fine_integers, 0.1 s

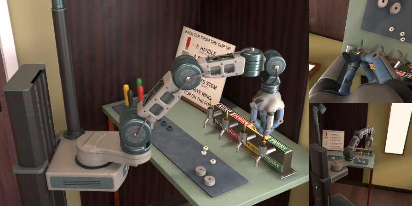R 681 10 189, 0 0 -100, -7 100 0, 3, tips 0 -9 158, 10 0 158, 0 13 158, -11 0 157. Base. Camera 382 -1356 1011, -6 88 -46, 100 6 -2
68105,1043,18896,1072,-31385,9,253,0,-862,15803,1033,0,15767,0,1291,15820,-1132,0,15696,0,0,0

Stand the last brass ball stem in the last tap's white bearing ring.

68112,1048,18385,1064,-31392,6,0,0,37,15332,-267,300,15067,100,-304,14925,-32,300,15096,0,1,1
